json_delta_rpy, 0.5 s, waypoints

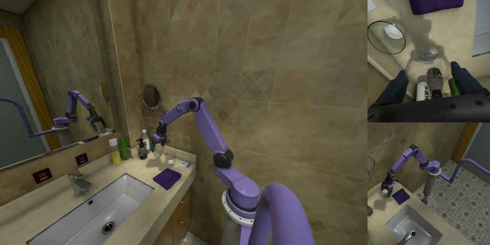R 574 -128 171, 34 -5 -94, 14 99 0, 85. Camera 26 459 620, 47 -83 -32, -87 -49 0

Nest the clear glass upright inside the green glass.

{"arm": {"position": {"x": -51.6, "y": -86.1, "z": 1.4}, "grip": 0.85}}
